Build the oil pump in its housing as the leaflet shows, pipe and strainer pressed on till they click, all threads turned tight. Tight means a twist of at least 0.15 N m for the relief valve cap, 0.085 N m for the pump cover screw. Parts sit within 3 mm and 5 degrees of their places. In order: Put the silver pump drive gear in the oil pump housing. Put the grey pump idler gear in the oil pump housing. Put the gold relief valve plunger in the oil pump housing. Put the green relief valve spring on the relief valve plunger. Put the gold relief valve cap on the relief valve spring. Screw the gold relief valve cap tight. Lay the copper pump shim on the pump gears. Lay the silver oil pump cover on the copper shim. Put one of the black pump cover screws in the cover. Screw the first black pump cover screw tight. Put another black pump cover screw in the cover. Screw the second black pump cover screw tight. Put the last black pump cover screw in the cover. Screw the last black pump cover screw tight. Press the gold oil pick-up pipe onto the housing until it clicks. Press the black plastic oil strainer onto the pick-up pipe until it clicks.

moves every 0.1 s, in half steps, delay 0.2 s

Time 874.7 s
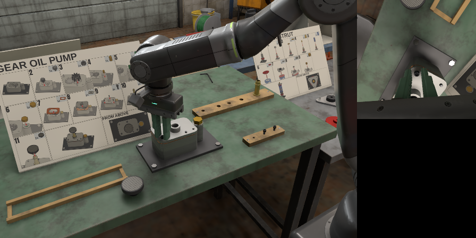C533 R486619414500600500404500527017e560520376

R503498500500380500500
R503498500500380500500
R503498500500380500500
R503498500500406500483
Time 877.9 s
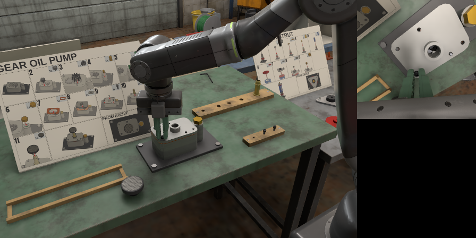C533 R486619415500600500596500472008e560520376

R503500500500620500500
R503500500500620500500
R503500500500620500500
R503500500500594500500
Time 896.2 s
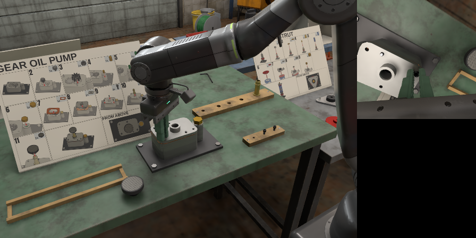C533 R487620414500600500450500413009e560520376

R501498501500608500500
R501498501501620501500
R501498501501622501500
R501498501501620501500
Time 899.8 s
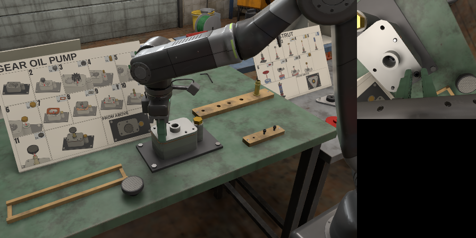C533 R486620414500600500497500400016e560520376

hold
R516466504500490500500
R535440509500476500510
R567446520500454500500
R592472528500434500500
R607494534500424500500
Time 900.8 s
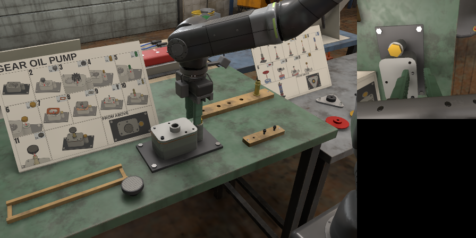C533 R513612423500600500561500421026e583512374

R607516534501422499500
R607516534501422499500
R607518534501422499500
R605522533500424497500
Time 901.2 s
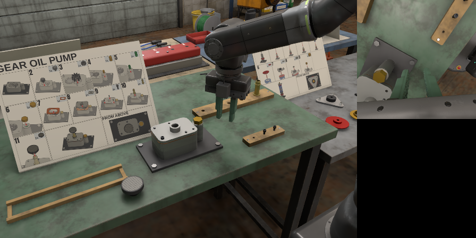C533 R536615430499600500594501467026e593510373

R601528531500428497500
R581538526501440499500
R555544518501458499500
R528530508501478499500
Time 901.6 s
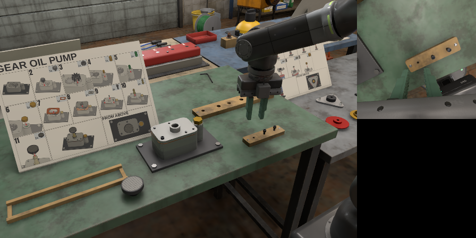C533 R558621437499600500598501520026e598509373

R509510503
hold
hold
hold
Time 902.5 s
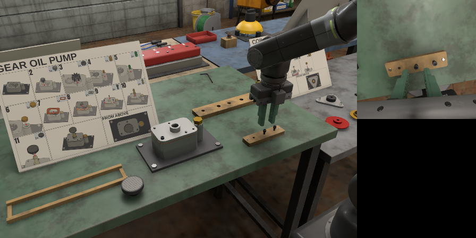C533 R563626439500600500594500534026e597509375

R500518500
R500536500
R500538500
R500526500
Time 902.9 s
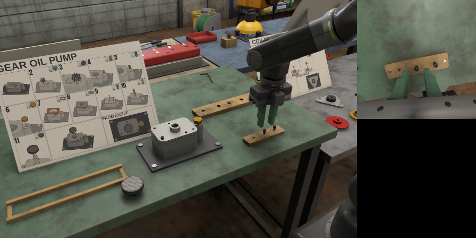C533 R563630439500600500594500534026e595510377

R501514499
hold
hold
R500498500500500500474
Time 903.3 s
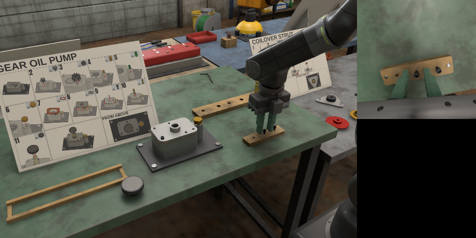C533 R563634439500600500594500534026e593510379

hold
hold
hold
hold
hold
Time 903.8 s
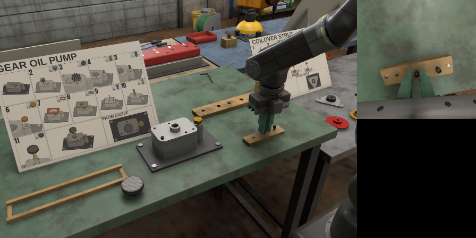C533 R563634439500600500594500534009e593510379

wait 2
R500476500
R496452499500494500500
R480442492500466500500
R463448489500436500500
R452460486499420499500
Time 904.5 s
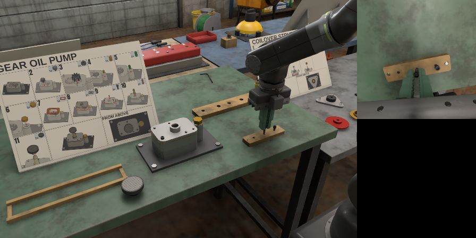C533 R562627439500600501592500538009e596509375

R448470488497414500500
R446476487499412501500
R446480487499412501500
R447482485500412500500
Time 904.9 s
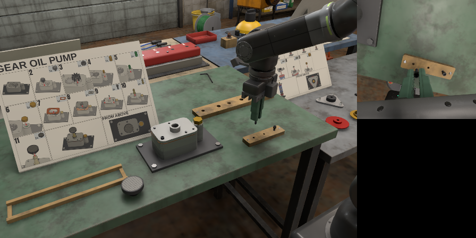C533 R553620436500600500561500579009e596509373

R446484487501412501500
R447484485500412503500
R447484485499414501500
R448484488500414500500
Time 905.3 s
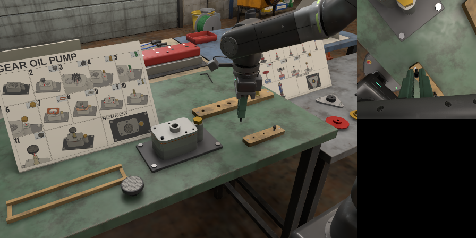C533 R540615433500600500491500600009e592510373

R449484487500412500500
R447484485499412501500
R447486485500412503500
R447488485500412503500
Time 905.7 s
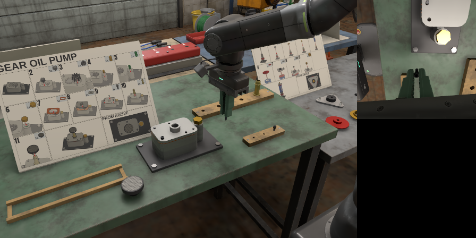C533 R528612430500600500433500574009e588511375

R449488487501412501500
R449492487501412501500
R449500487500414500500
R456512488499426501500
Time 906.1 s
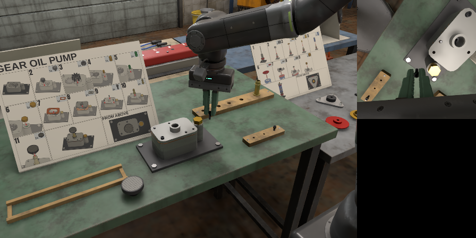C533 R517609427500600500401500517009e582512375

R466522492499442501500
R484516496501468501500
R496504499501490501500
hold
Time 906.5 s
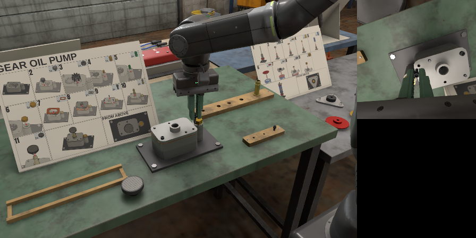C533 R508612425500600499404499471009e577514377

hold
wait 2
R504498499
hold
hold
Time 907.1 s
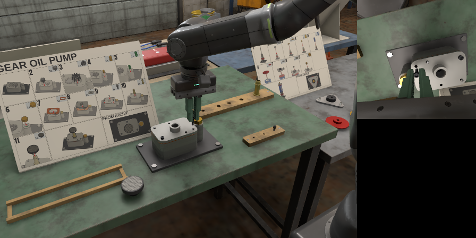C533 R508613425499600499406499467009e576514377

hold
R503508500500500497500
R504516499501500496500
R501518499501500496500
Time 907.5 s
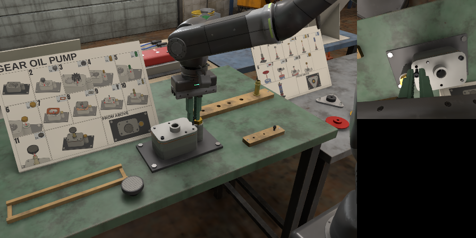C533 R508613425500600499406500467009e576514377

R501516499
R501516499
R503516500
R503516500
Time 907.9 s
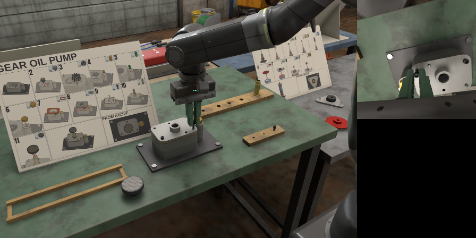C533 R508617425502600500406502467009e574515378

R503516500
hold
hold
R504504499500548500500
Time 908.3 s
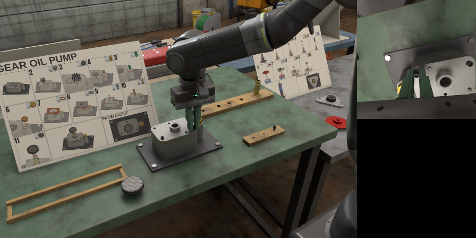C533 R508620425501600500406501467009e573515378

R503504500500598500500
R503504500500616500500
R503504500500618500500
R503504500500618500500
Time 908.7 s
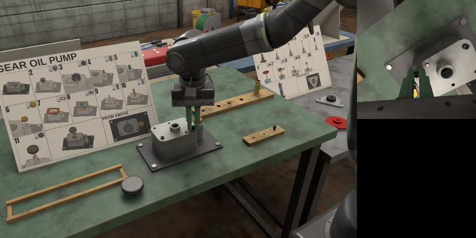C533 R508620425501600500402501522009e572515378

R503504500500618500500
R503504500500618500500
R503504500500618500500
R503504500500618500500
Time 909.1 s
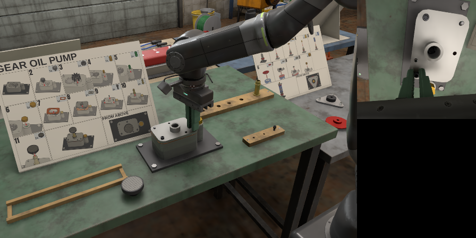C533 R507620425500600499444501583009e572515378

R503504500500618500500
R503504500500620500500
R504504499500620500500
R504504499500618500500
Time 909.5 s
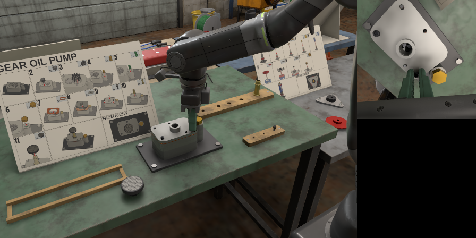C533 R507620425500600500538500592009e573515378

R504504499500618500500
R504504499500618500500
R504504499500618500500
R504504499500618500500
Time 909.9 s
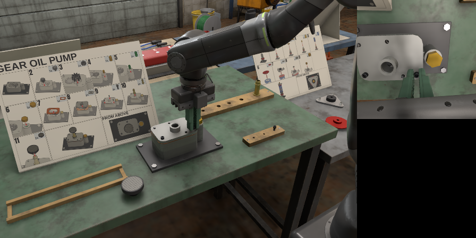C533 R508620426500600500595500531009e573515378

R504504499500618500500
R504504499499618501500
R504504499499618501500
R504504499500618500500
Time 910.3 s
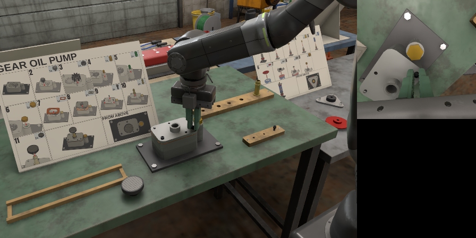C533 R508620425500600501585501447009e573515378

R504504499500618500500
R503504497500620500500
R503504497499612499500
R504504499499570499500
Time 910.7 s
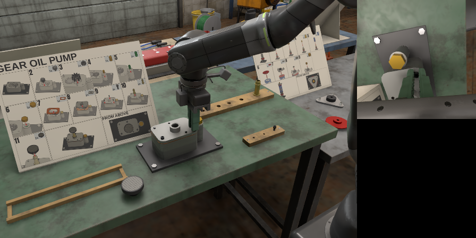C533 R508620425500600501514501401009e573515378

R503504500500526500500
hold
hold
R503502500500500500510
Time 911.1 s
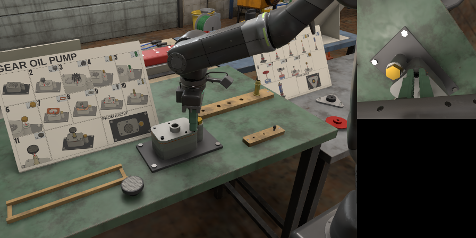C533 R508620425500600500483500401009e573515378

R503502500500500500508
hold
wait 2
R501500499
R501498499500492500500
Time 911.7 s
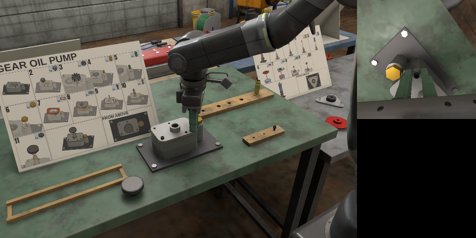C533 R508620425500600500483500401017e573515378

R501496499500452500500
R500494500500406500500
R500494500500384500500
R500494500500380500500
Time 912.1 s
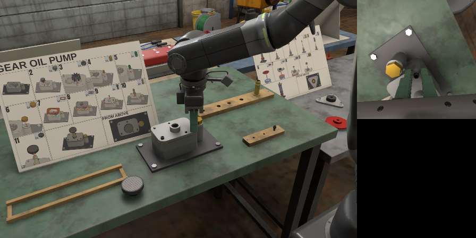C533 R508620425500600500518500402017e573515378

R503496500500380500500
R503498500499380499500
R503500500499380499500
R501500499500380500500
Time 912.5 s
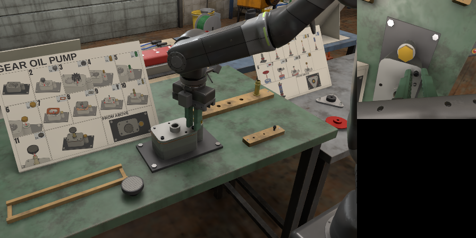C533 R508619425500600500588500452017e573515378

R501498499500382500500
R501498499500382500500
R503500500500380500500
R503500500500380500500
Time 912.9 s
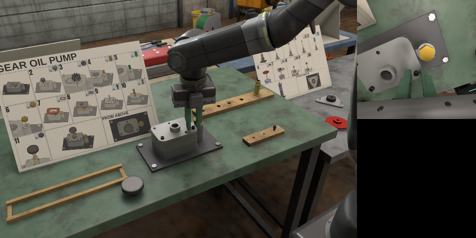C533 R508619425500600500596500527017e573515378

R503498500500380500500
R501498499500380500500
R501498499500380500500
R501498501500380500500
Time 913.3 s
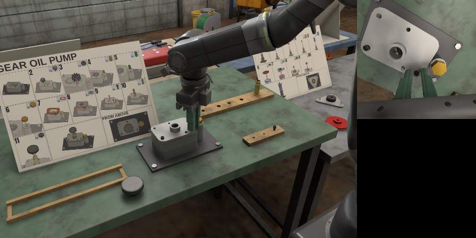C533 R508619425500600500539500592017e573515378

R501500501500380500500
R503500500500380500500
R501498499501380499500
R501498499501380499500
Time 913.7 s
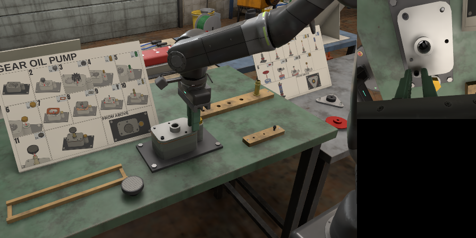C533 R508620425500600500443500582017e573515378

R501500499500380500500
R503500500500382500500
R503498500500382500500
R503498500500380500500
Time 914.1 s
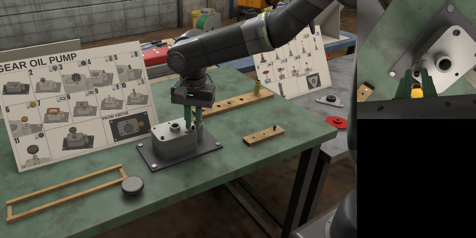C533 R508620425500600500400500508017e573515378

R503498500500380500500
R503498500500388500484
R501498499500430500500
R501500499500474500500
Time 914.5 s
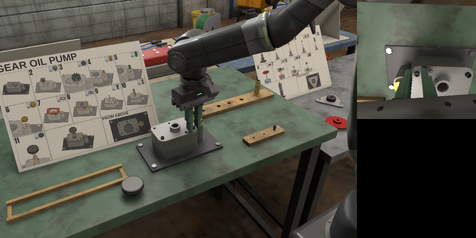C533 R508619425500600500430500429017e573515378

hold
hold
hold
R501498501500508500500
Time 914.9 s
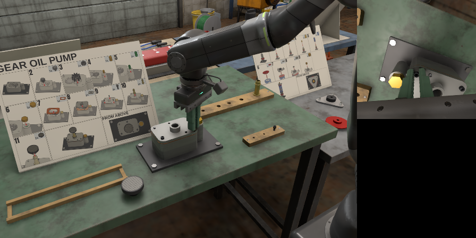C533 R508619425500600500439500421009e573515378

R501498501500550500500
R501498501500594500500
R501498501500616500500
R501498501501620501500
R503498500501622501500
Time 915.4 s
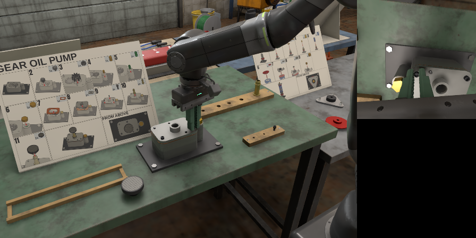C533 R508619425501600500415500447009e573515378

R503498500501622501500
R504498501500622500500
R504498501500620500500
R504498501500620500500
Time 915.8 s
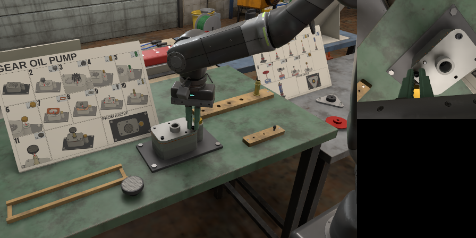C533 R508620425500600500410500543009e573515378

R506498500500622500500
R506498500500622500500
R506498500500620500500
R506498500499620499500
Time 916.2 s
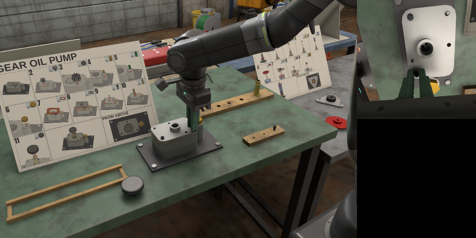C533 R507620425499600500477500597009e573515378

R506498500499622499500
R506498497500622500500
R506498497500622500500
R506498497500620500500
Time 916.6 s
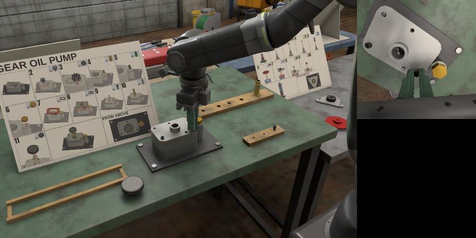C533 R507620425500600500561500579009e573515378

R506498497499620499500
R504498499500622500500
R503498497500622500500
R503498497499620501500
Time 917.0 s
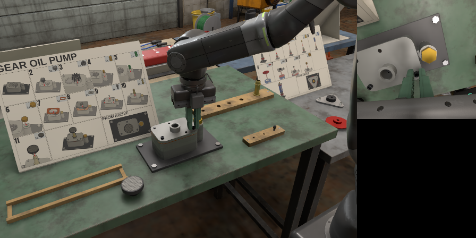C533 R508620425500600500600500502009e573515378

R503498497499620501500
R503498497500620500500
R503498497500620500500
R501498499500620500500
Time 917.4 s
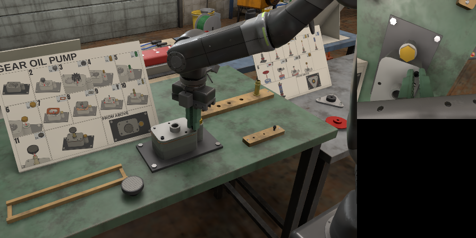C533 R508620425500600500572500431009e573515378

R501498499500612500500
R501498499501570501500
R501498499501526501500
hold
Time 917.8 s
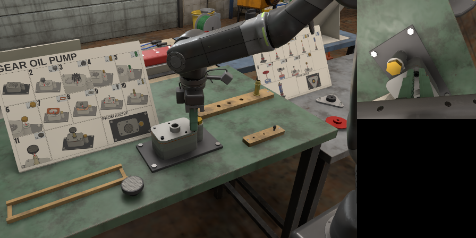C533 R508620425501600500487500401009e573515378

hold
R501498499500498500510
R501498499500500500508
hold
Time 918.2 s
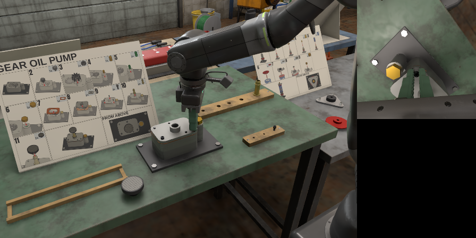C533 R508620425500600500483500402009e573515378

hold
hold
hold
R503500500500490500500
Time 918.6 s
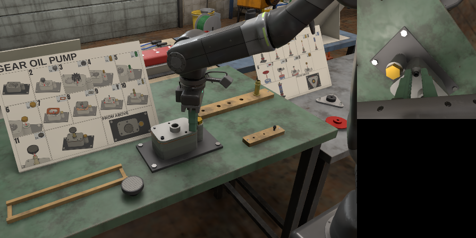C533 R508620425500600500482500402017e573515378

R503500500500450500500
R503498500500406500500
R503498500500384500500
R503498500500380500500
R500498500500380500500
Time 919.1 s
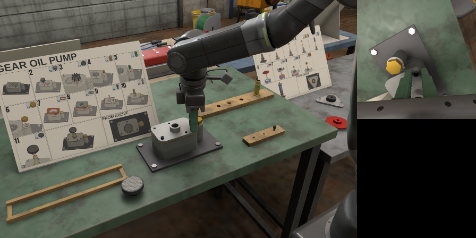C533 R508620425500600500518500402017e573515378

R500498500499380499500
R501500499499380499500
R503500500500382500500
R503498500500382500500
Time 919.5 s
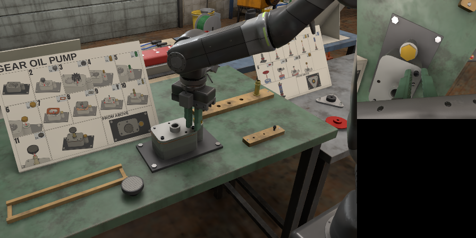C533 R508620425501600500593500462017e573515378

R503498500500380500500
R503500500500380500500
R503500500500380500500
R501498499499380499500
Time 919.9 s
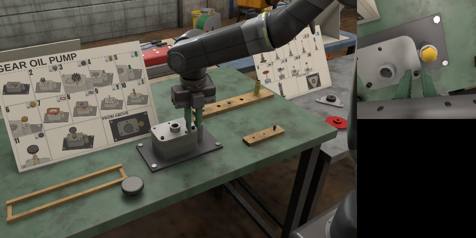C533 R508620425500600500588500548017e573515378

R501498499499380499500
R501498499500380500500
R503498500500380500500
R503498500500380500500
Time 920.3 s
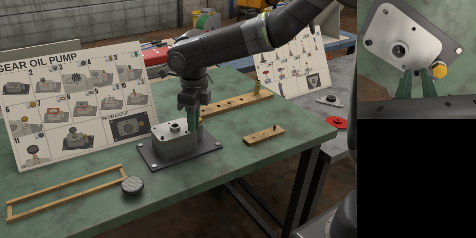C533 R508620425500600500518500598017e573515378

R501500501500380500500
R501500499500380500500
R501498499500380500500
R501498499500380500500
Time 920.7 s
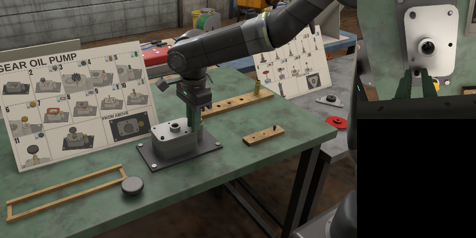C533 R508620425500600500434500575017e573515378

R503498500500380500500
R503500500500380500500
R503500500500382500500
R501498499500382500500
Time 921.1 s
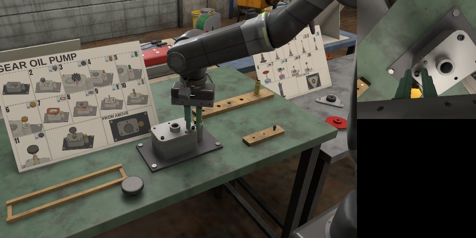C533 R508620425500600500400500496017e573515378

R500498500500388500483
R501498501500428500500
hold
hold
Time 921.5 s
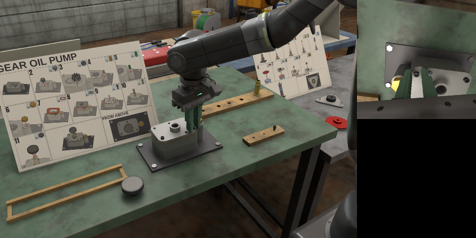C533 R508620425500600500430501429017e573515378

hold
hold
R503498500500508500500
R503498500500548500500
